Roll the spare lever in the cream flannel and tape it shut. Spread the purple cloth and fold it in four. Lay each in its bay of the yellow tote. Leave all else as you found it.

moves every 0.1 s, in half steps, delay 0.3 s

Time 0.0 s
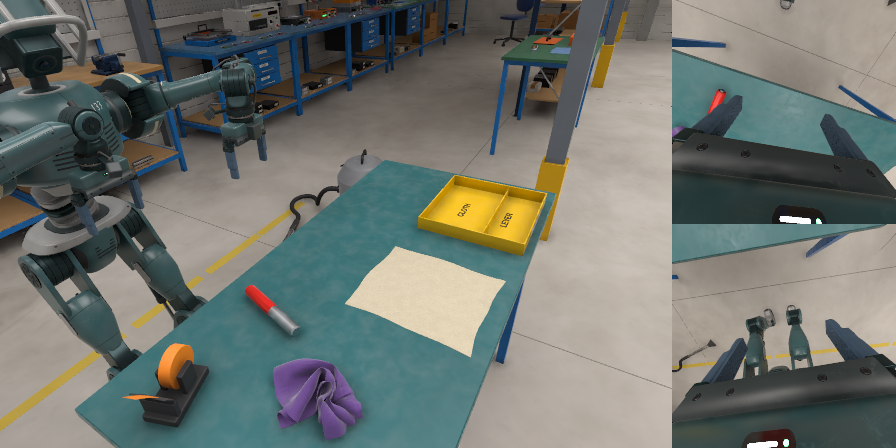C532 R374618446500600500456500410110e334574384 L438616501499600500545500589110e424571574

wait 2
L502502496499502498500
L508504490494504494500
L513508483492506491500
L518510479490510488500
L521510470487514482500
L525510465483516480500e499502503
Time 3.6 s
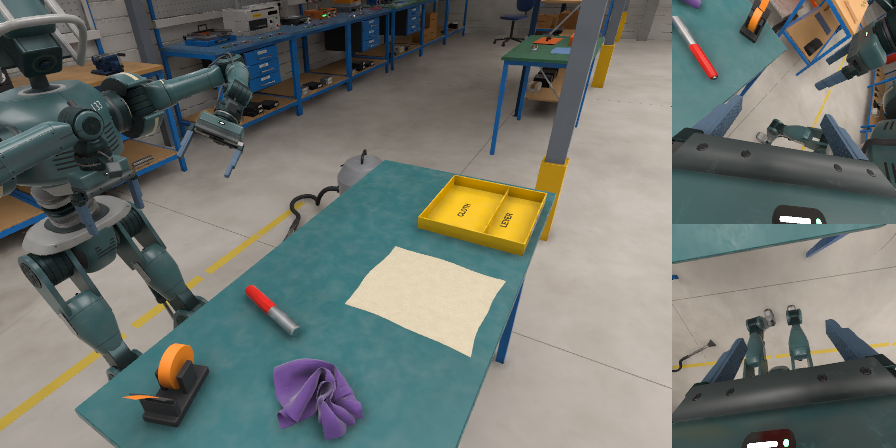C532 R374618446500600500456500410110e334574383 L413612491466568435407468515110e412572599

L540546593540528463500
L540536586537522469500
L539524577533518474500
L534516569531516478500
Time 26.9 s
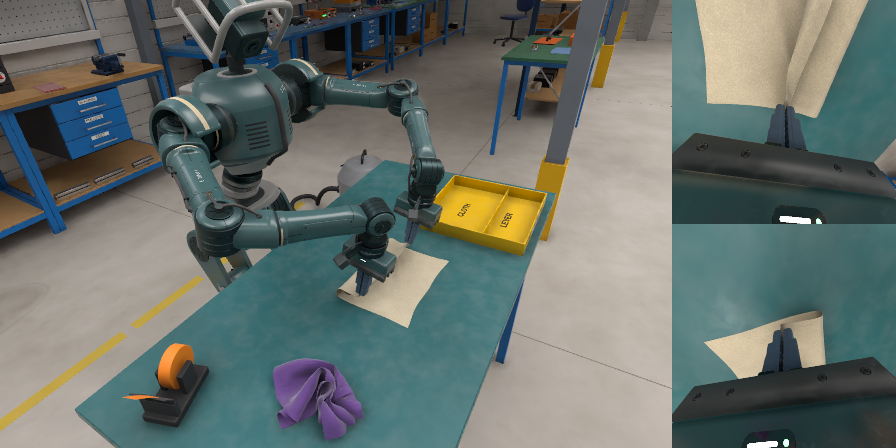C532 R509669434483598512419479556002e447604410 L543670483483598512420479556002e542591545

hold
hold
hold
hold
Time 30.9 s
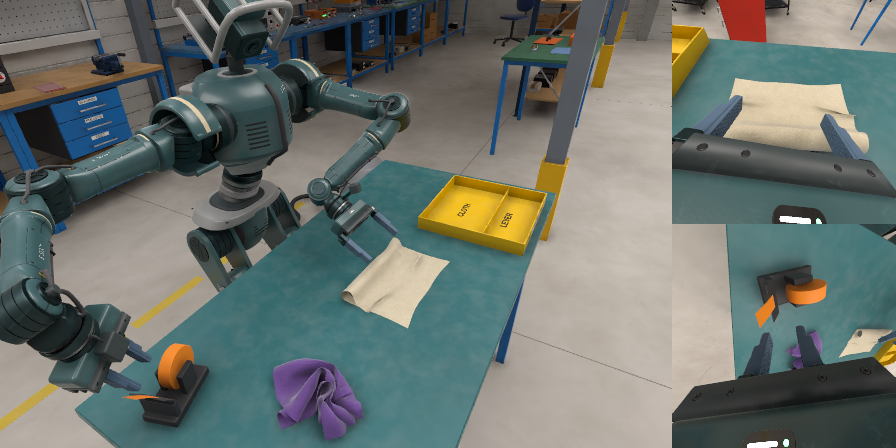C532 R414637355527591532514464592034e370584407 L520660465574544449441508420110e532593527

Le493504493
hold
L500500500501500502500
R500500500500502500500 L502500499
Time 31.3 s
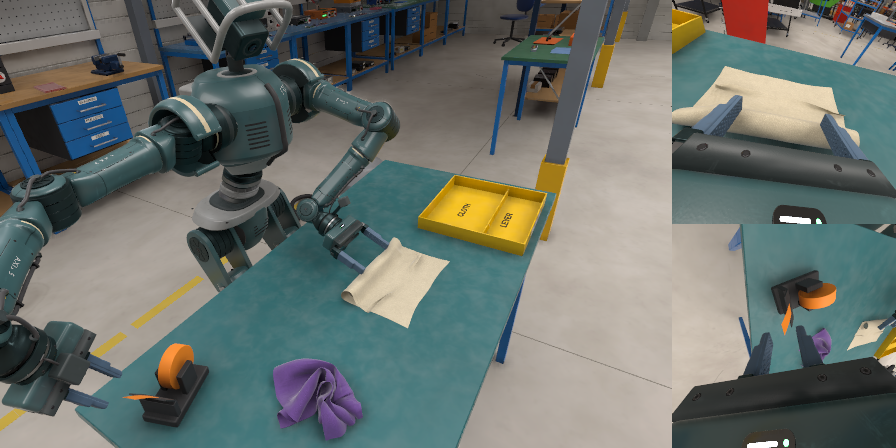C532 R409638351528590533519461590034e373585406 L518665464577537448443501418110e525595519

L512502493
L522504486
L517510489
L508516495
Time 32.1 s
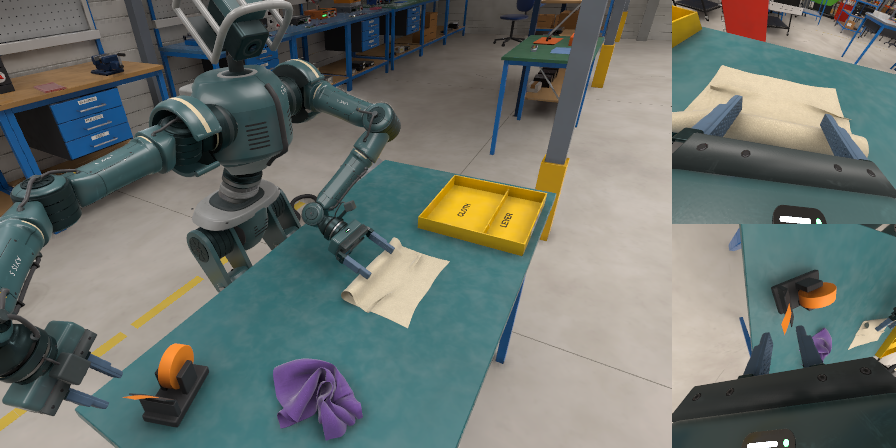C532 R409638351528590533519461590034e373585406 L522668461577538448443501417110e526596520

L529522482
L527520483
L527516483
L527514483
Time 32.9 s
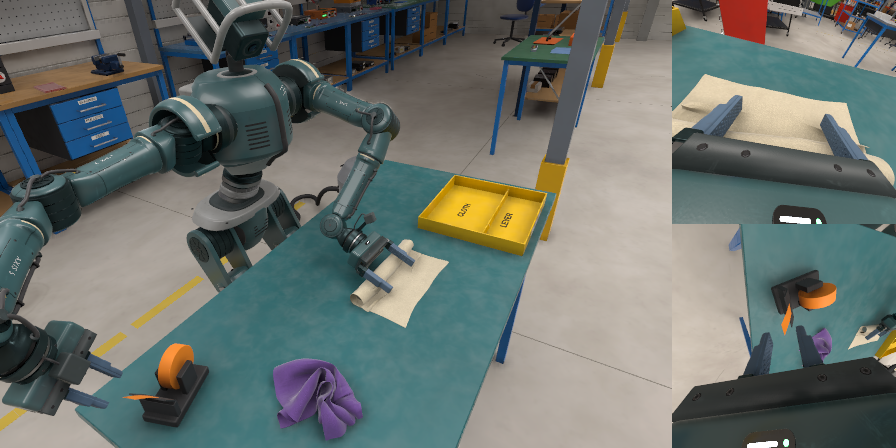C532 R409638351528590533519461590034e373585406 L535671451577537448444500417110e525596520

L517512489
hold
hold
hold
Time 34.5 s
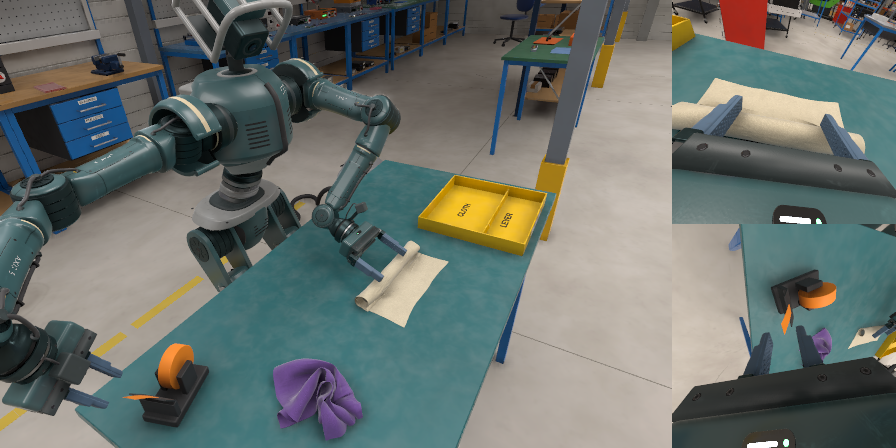C532 R409638351528590533519461590034e373585406 L528666456577537447443501418110e525590518

L500502500
L500508500
L506514494
L518518487
L527522483
L529522482
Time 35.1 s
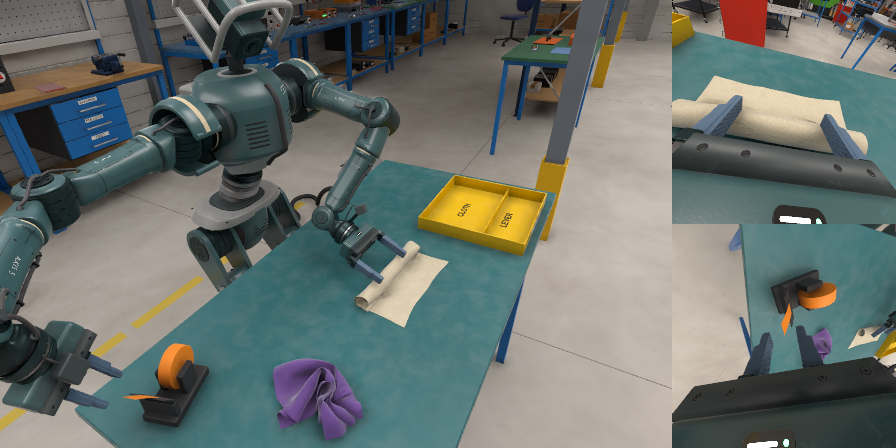C532 R409638351528590533519461590034e373585406 L528667456577537447443500418110e525592518

L529520482502502503500
L527518483
L527518483
L529518482
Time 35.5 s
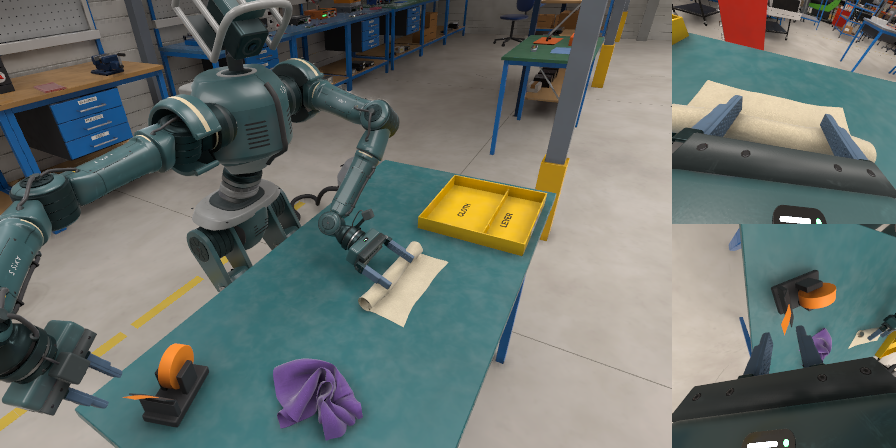C532 R409638351528590533519461590034e373585406 L534668452577535447443500418110e525593519

L529518482
L529516482
L529518482
L529516482
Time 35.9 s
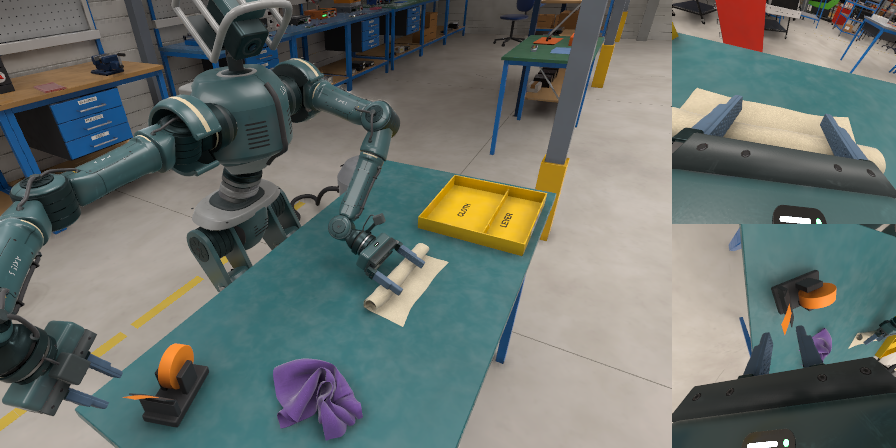C532 R409638351528590533519461590034e373585406 L540670447577536447443500418110e525594519

L522514486
hold
hold
hold
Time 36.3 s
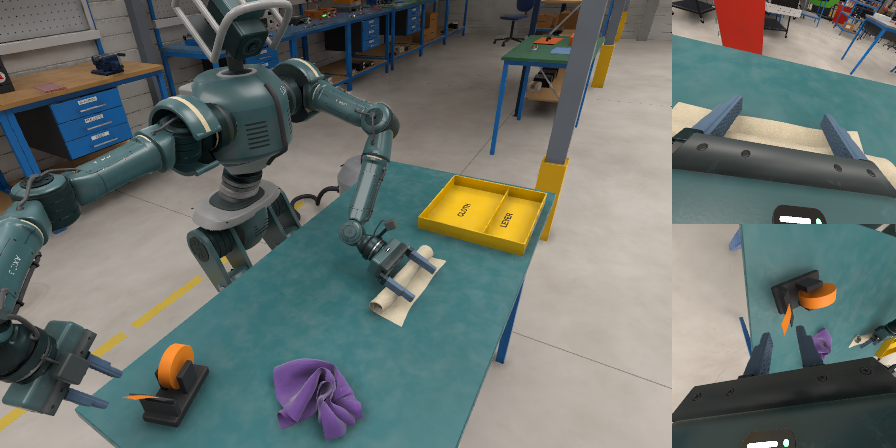C532 R409638351528590533519461590034e373585406 L547671443576537447443500418110e525596519

hold
L498508501
L498496501e497488495
L497474502
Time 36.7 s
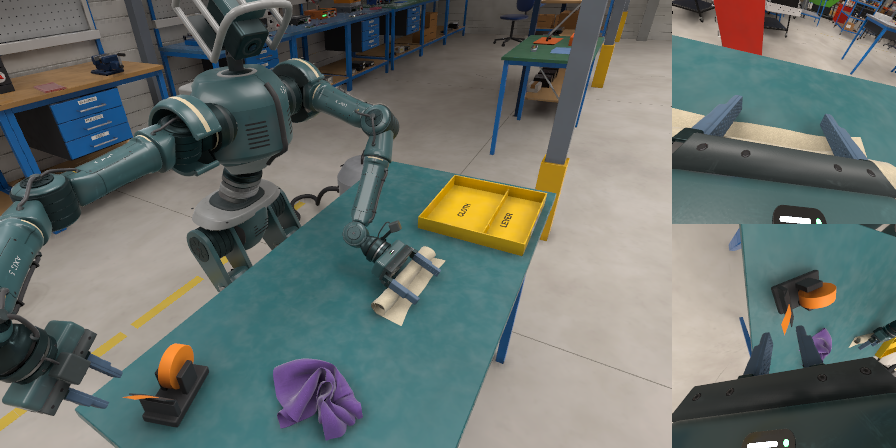C532 R409638351528590533519461590034e373585406 L547672443576537447443500418110e525596519

L488460507
L472464520
L460476527
L457484529
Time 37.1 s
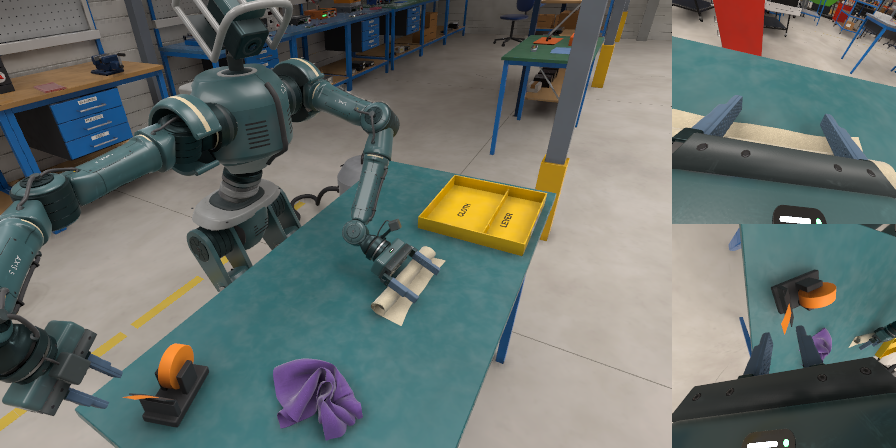C532 R409638351528590533519461590034e373584406 L547668443576537447443500418110e526591519

L465498524
L481514514e492506491
L493520504e494510494
L500510500
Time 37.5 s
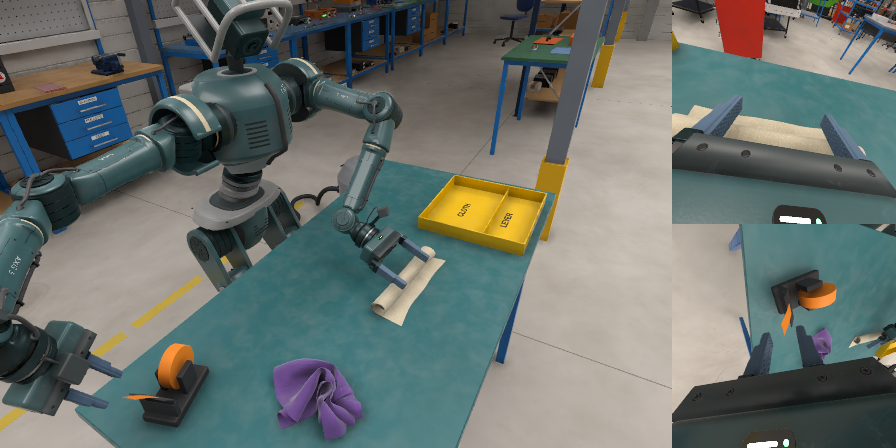C532 R409638351528590533519461590034e373584406 L539663449576537447443500418110e527588520

hold
hold
hold
L500504500
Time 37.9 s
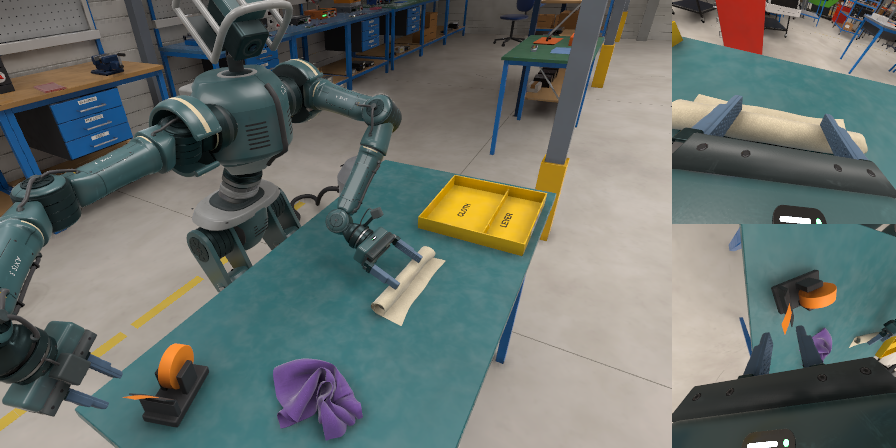C532 R409638351528590533519461590034e373585406 L537666450576537447443500418110e526590519

L500510500
L504514495
L516518488
L525524484
L527522483
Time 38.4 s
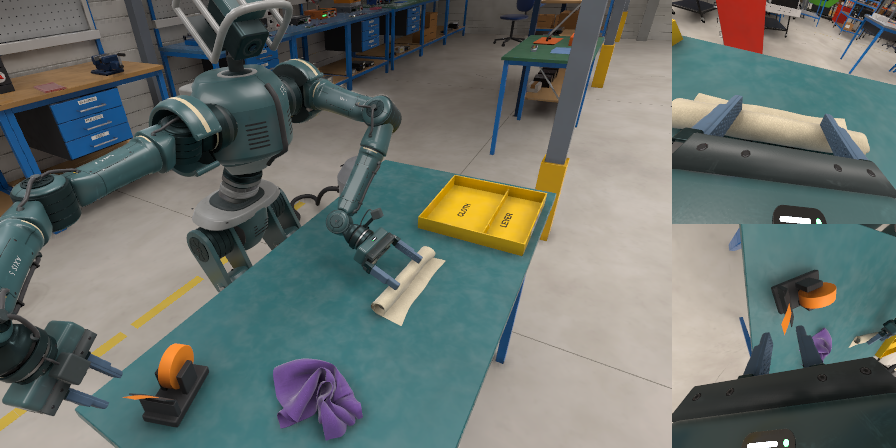C532 R409638351528590533519461590034e373585406 L537667450576537447443500418110e526591519

L525522484
L525520484
L525520484
L527520483
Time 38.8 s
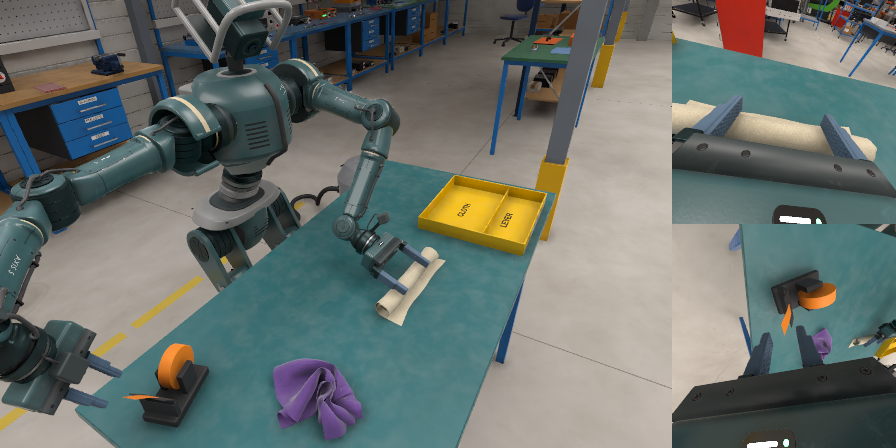C532 R409638351528590533519461590034e373585406 L543668446577535447443500418110e525593519

L526520481
L524518482
L524518482
L524520482
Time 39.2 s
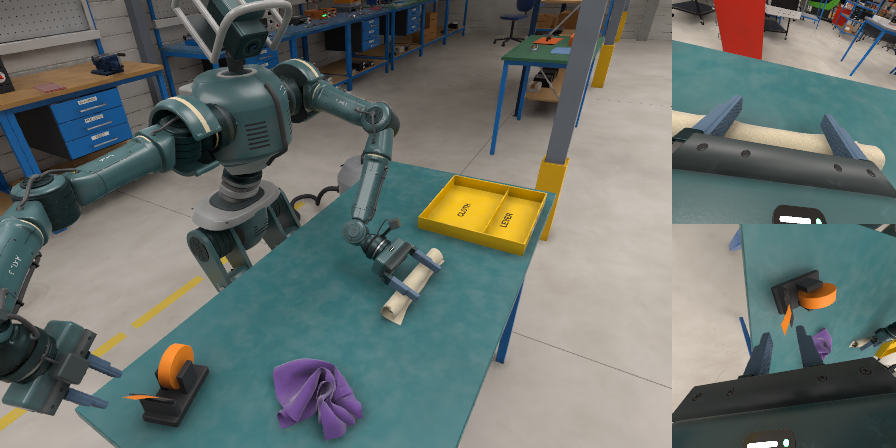C532 R409638351528590533519461590034e373585406 L549670442577536447443500418110e525595519

L519518488501500502500
L508516495
hold
hold
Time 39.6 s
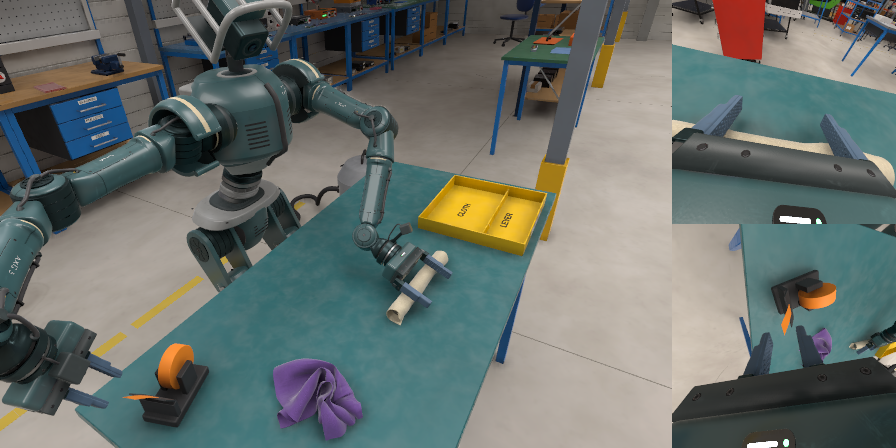C532 R409638351528590533519461590034e373585406 L555671438577536447443500418110e524598519

hold
hold
L497490502
L495470503
L485462510
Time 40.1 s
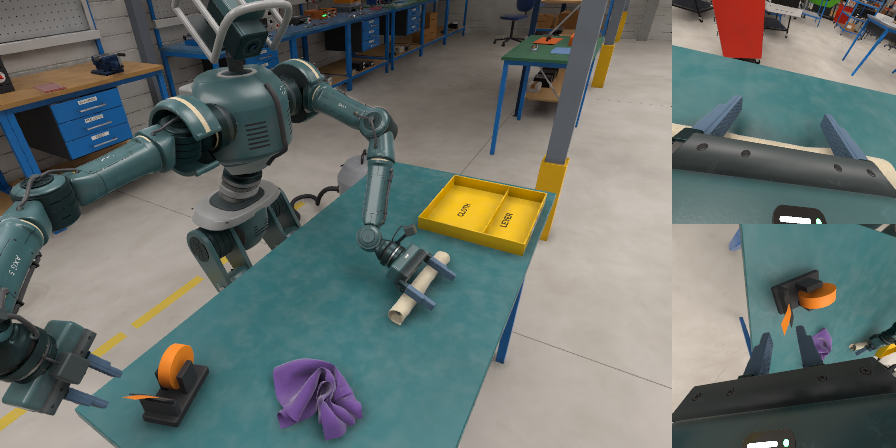C532 R409638351528590533519461590034e373585406 L556671437576537447443500418110e524598519

L468470520e507464503
L460482527
L462492526502500499500
L477508517
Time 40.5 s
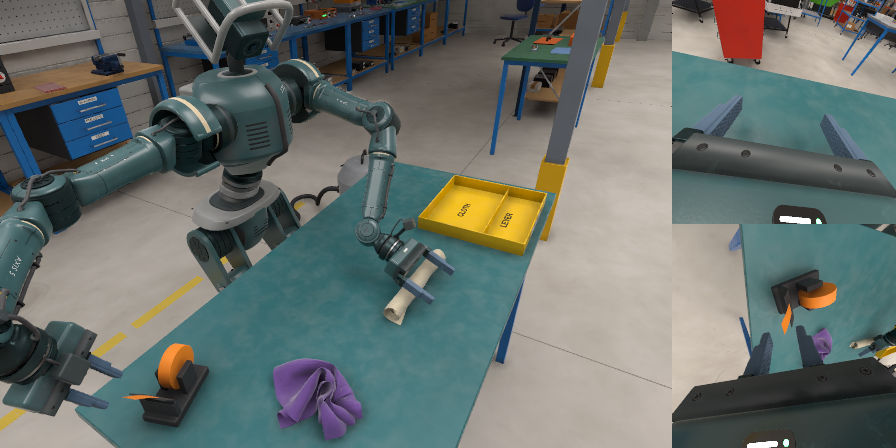C532 R409638351528590533519461590034e373585406 L553666439576538447443500418110e526591520

L490518506
L496518500
hold
hold
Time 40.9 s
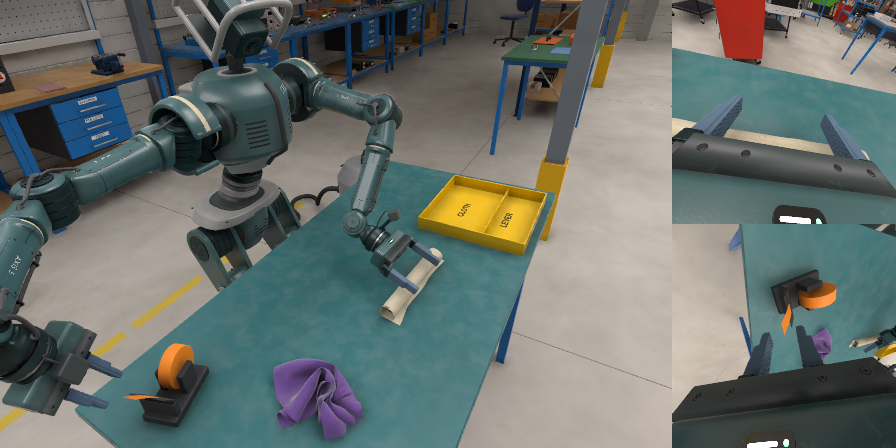C532 R409638351528590533519461590034e373584406 L547665444576538448443501418110e526591520

hold
L500478500
L498458501
L494466506498500501500
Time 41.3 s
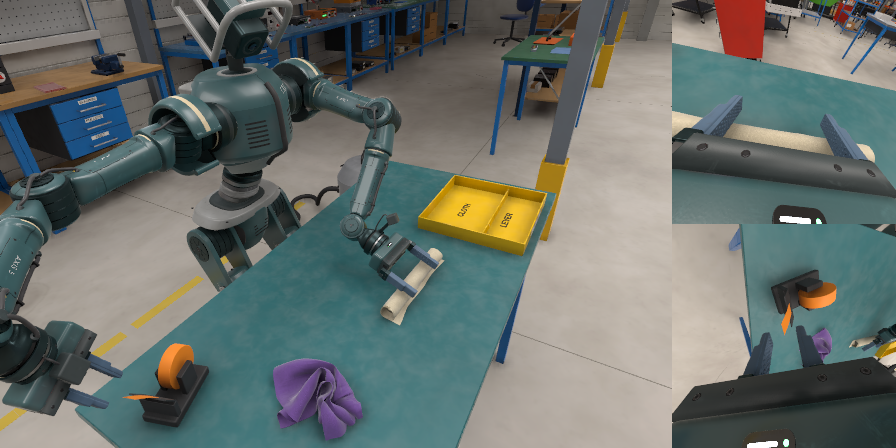C532 R409638351528590533519461590034e373584406 L546667443576537447443501418110e526592520

L489488509
L488504510e500496500
L488512510e498504497
Re500502500 L490520506e495512496
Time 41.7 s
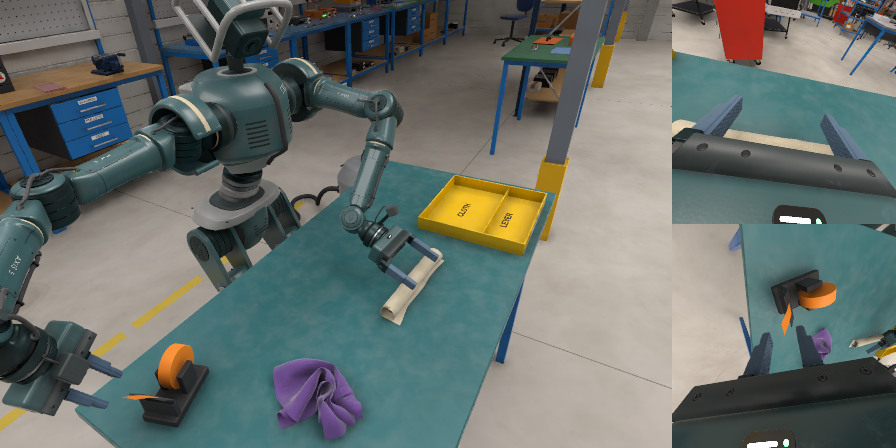C532 R409638351528590533519461590034e373584406 L545661444576538447443500418110e528587521

L495524503e496518498
L500516500e496512498
Le496506498
hold
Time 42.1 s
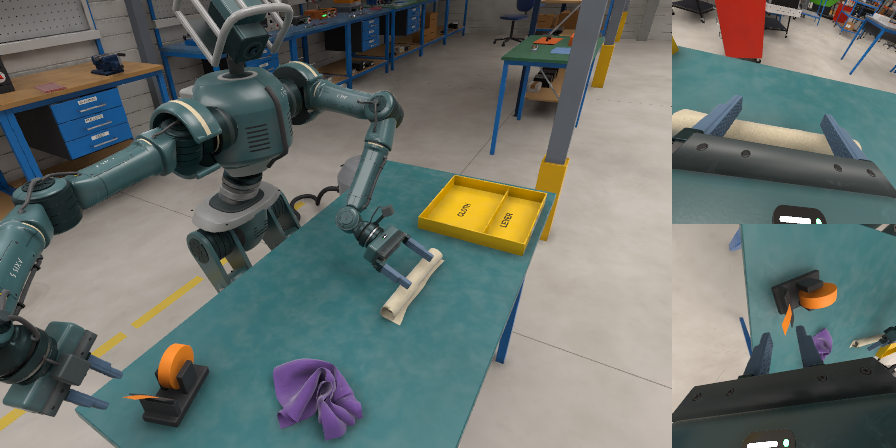C532 R409637351528590533520461590034e373585406 L543663446576537447443500418110e527589520

L498502501
hold
L500506500
L503510498
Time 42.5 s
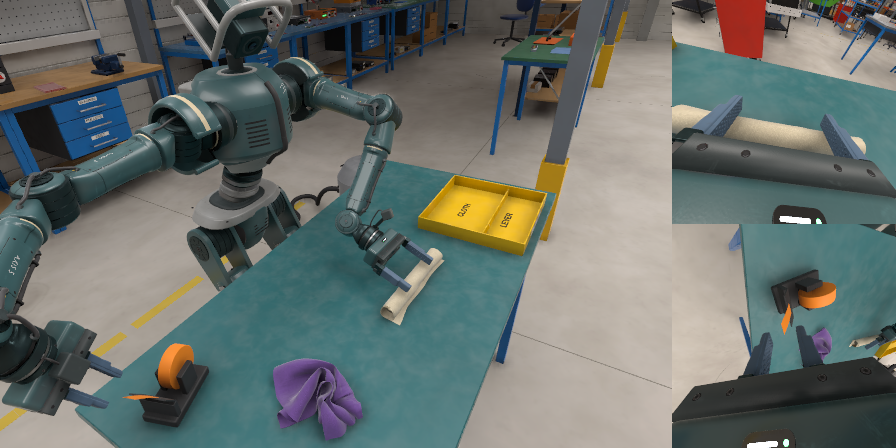C532 R409638351528590533519461590034e373584406 L543665446576537447443500418110e527590520

L514518491
L524520482
L529522479
L532522480
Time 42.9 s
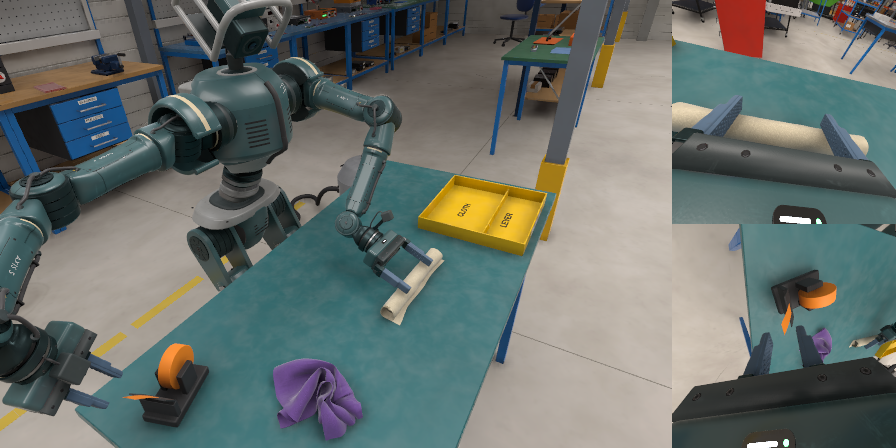C532 R409638351528590533519461590034e373584406 L543667446576537447443500418110e526592520

L530528481
L528528480
L526524481
L523522483
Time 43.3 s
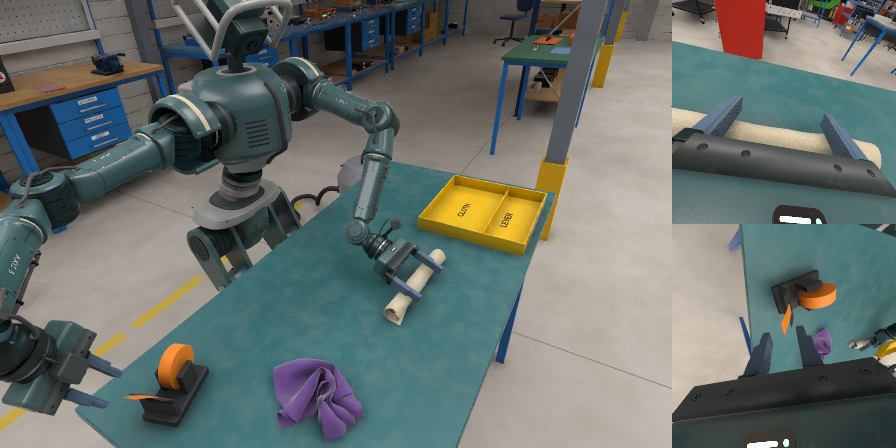C532 R409637352528590533519461590034e373584406 L550670441577536447443500418110e525596519

L514520491
hold
L497512502
hold
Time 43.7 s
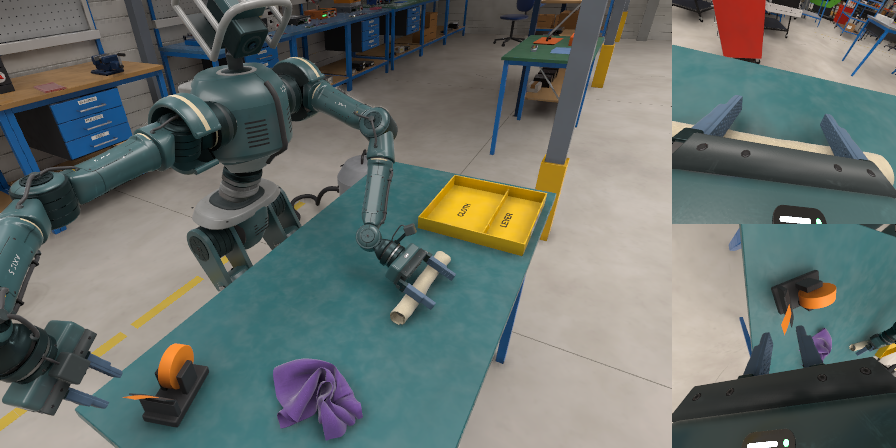C532 R409638351528590533519461590034e373584406 L557672437576537447443499418110e524599519

L497508502
L495488503
L493468504e508468497
L481462512
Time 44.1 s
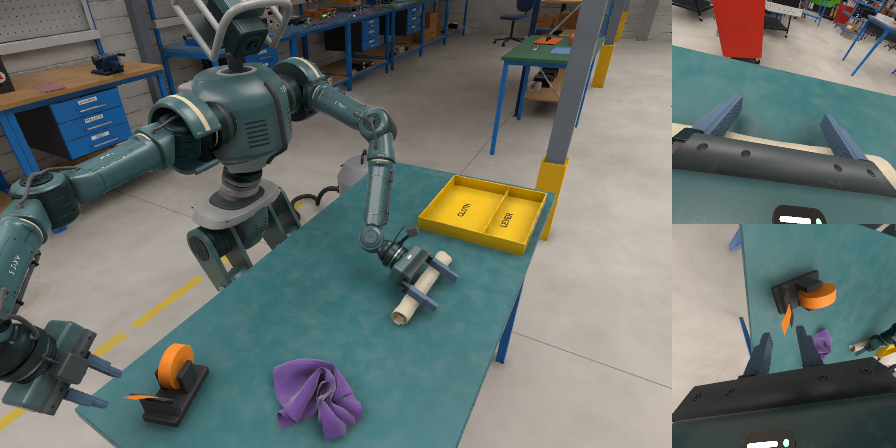C532 R409638351528590533519461590034e373584406 L557672436576537447443499418110e524598519

L466470521
L458480527
L460490527502500499500
L473506517
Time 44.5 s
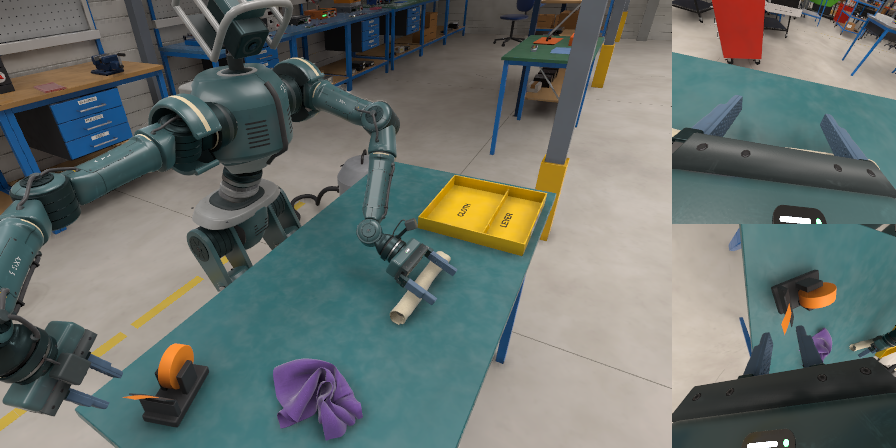C532 R409638351528590533519461590034e373584406 L554666439576538447443500418110e526591520

L490518506
L497518502
hold
hold
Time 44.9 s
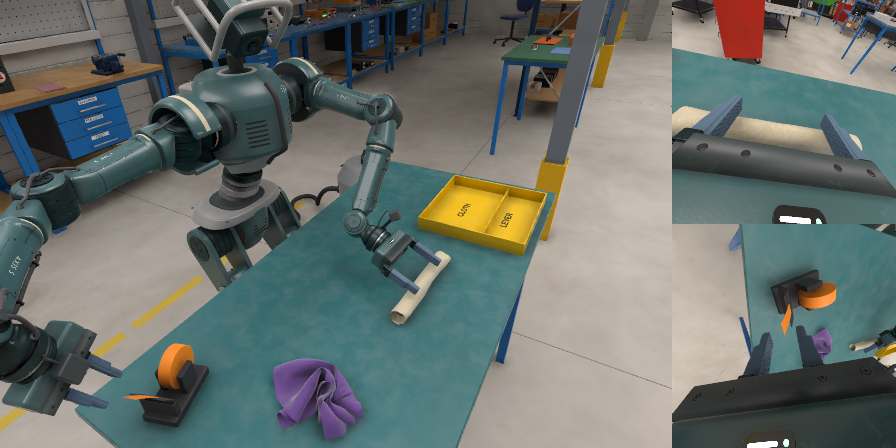C532 R409638351528590533519461590034e373584406 L547665443576538447443501418110e527591520

hold
L500504500
L500508500
L507514496
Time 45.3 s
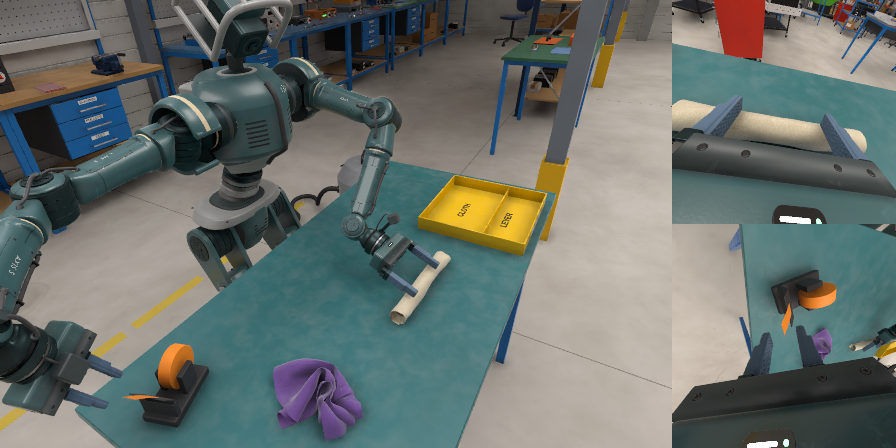C532 R409638351528590533519461590034e373584406 L547667443576538447443501418110e526592520

L518522487
L524524482
L527520483
L527522483
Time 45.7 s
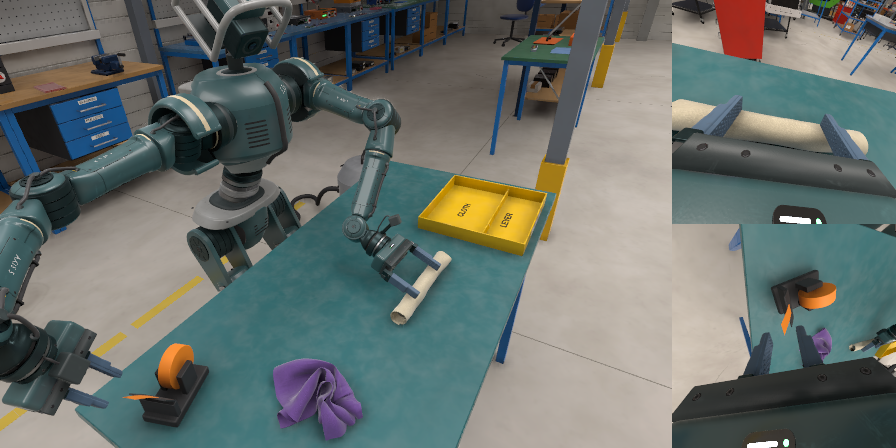C532 R409637352528590533519461590034e373584406 L549668442577536447443500418110e526594520

L526520481
L526520481
L526520481
L526518481
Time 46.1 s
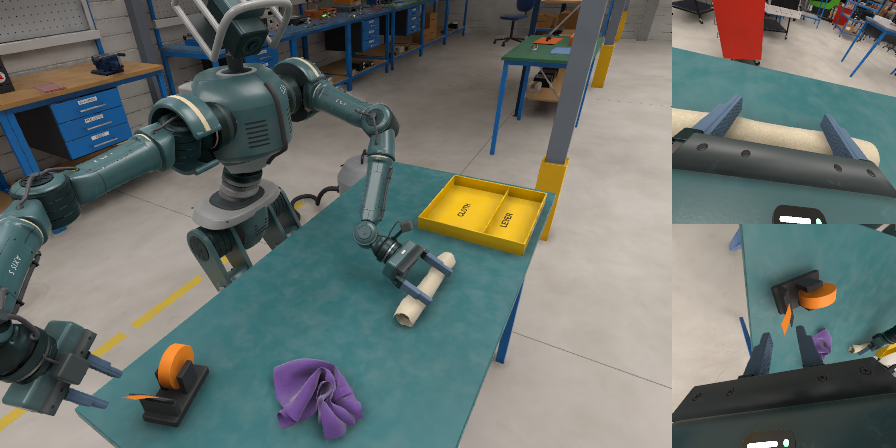C532 R409638352528590533519461590034e373584406 L555669437577536447443499418110e525597519

L526518481
L520516487
L510514494
hold
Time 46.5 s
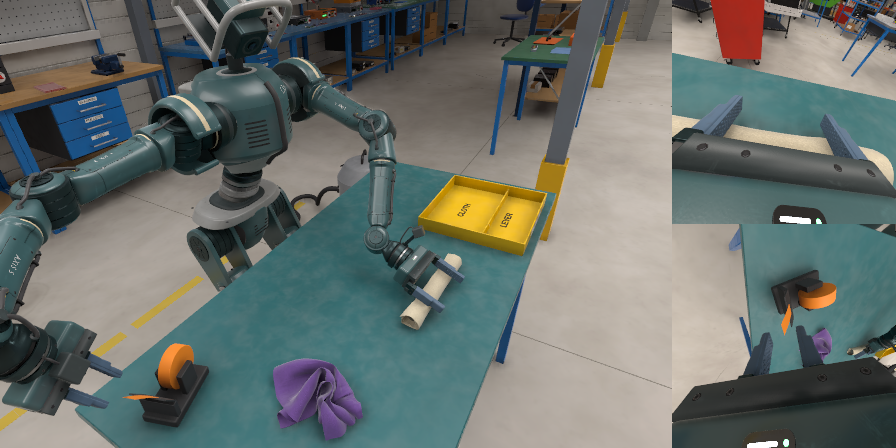C532 R409638352528590533519461590034e373584406 L561671433576537447443500418110e522600518

hold
hold
L495512503
L495514503
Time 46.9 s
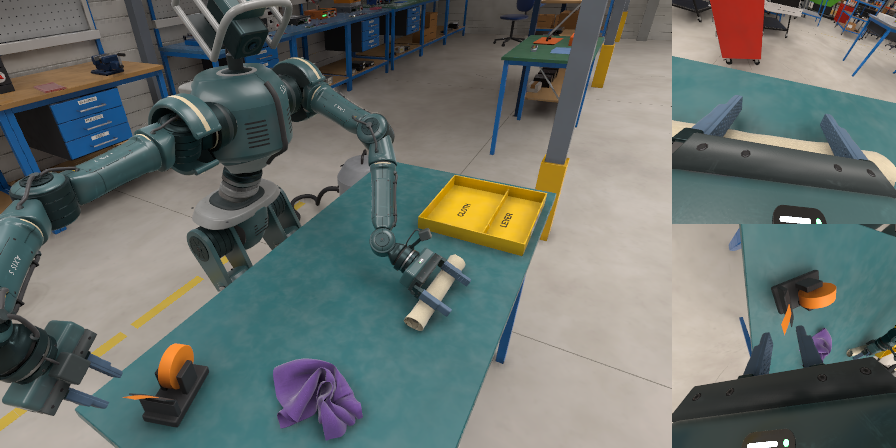C532 R409638351528590533519461590034e373584406 L563671432576537447443500418110e522602518

L492514505
L483514511
L476514515
L473512517
L473512517
L475512516
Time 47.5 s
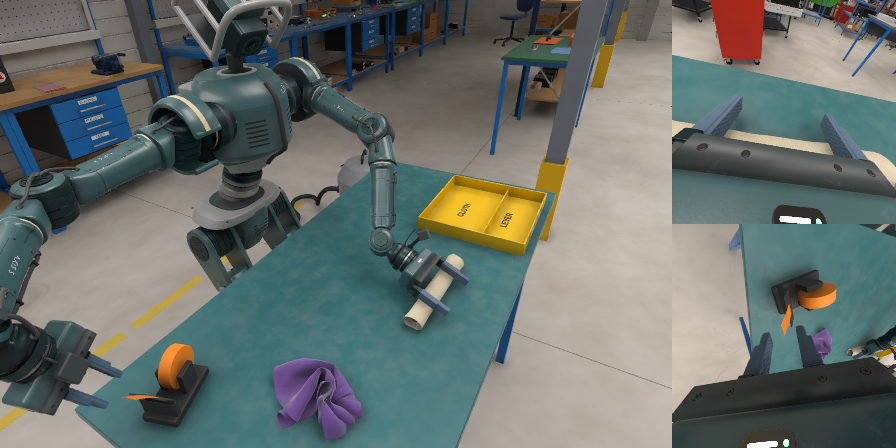C532 R409638351528590533519461590034e373584406 L562671433576537447443500418110e523601519

L480512513
hold
L493512504
hold
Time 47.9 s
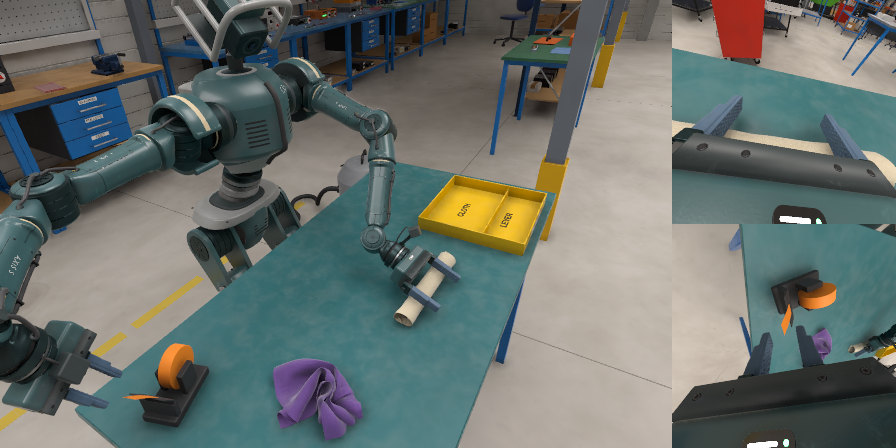C532 R409638351528590533519461590034e373584406 L557671436576538447443500418110e524599519

hold
L495510503e494498494
L493504504
L490496506
L476488518
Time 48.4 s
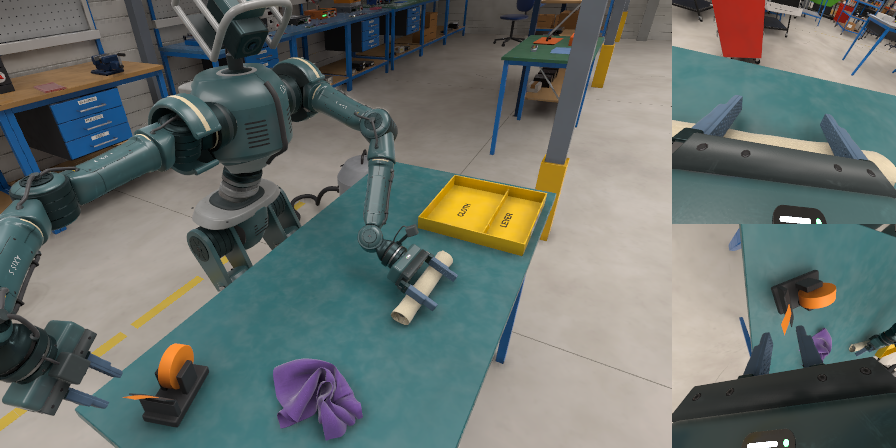C532 R409638351528590533519461590034e373584406 L556671437576538447443500418110e524598519

L462480526
L459478528
L464482525
L477494517
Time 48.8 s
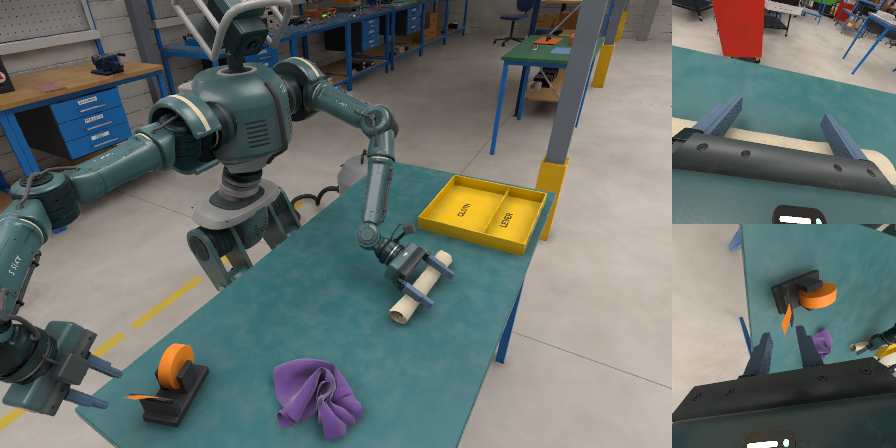C532 R409638351528590533519461590034e373584406 L552669439576538447443500418110e525594520

L490502506
L497508502e494498494
L497510502e494500494
L493508504
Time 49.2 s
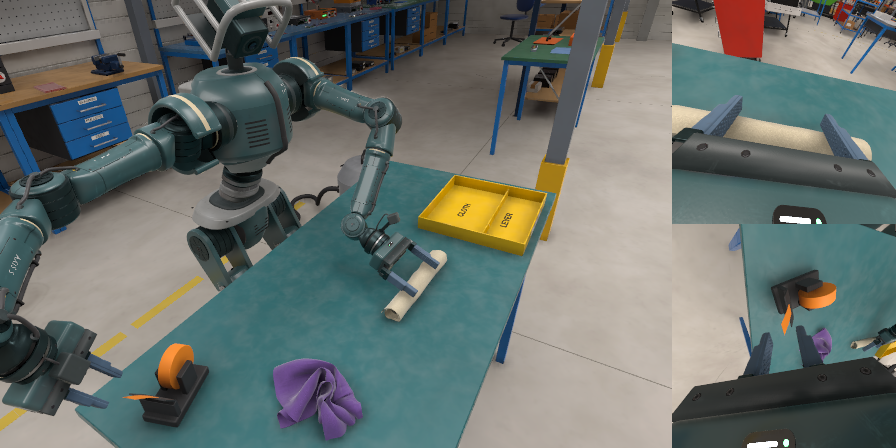C532 R409638351528590533519461590034e373584406 L546667444576538447443501418110e527592521

L488508510
L482508513
L480510513
L480512513
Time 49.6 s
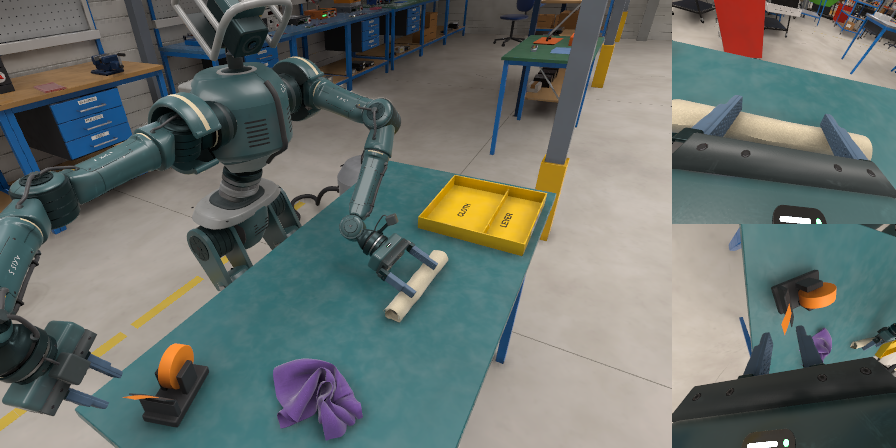C532 R409638351528590533519461590034e373584406 L545668444576537447443500418110e526592520

L481514512
L488516510
hold
hold
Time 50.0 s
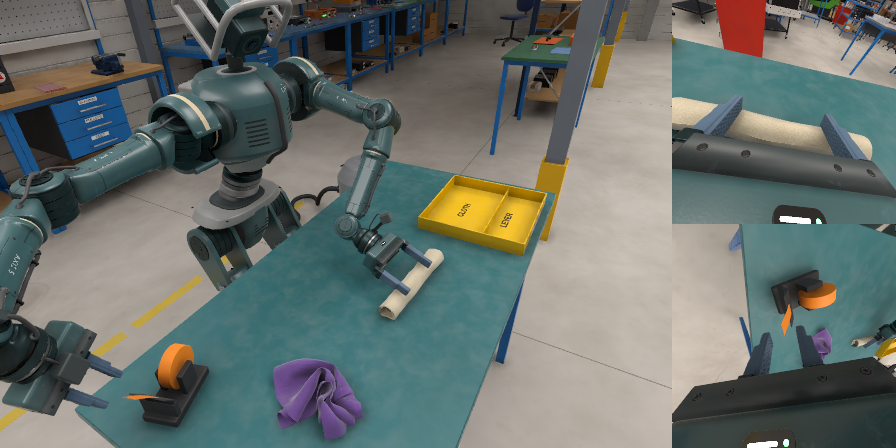C532 R409638351528590533519461590034e373584406 L542668447577536447443500418110e526593520

hold
R507510503 L493502504e497490495
R513518509 L490490506
R515522509 L486476509
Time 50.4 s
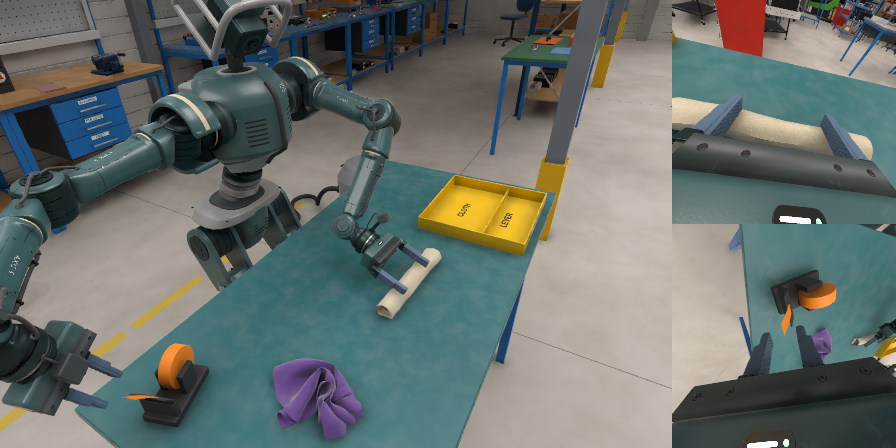C532 R409638351528590533519461590034e373584406 L541668447577536447443500418110e526593520

R514522510 L486464511
R514524510 L481464514
R510522508 L477468517
R507520507 L474472519
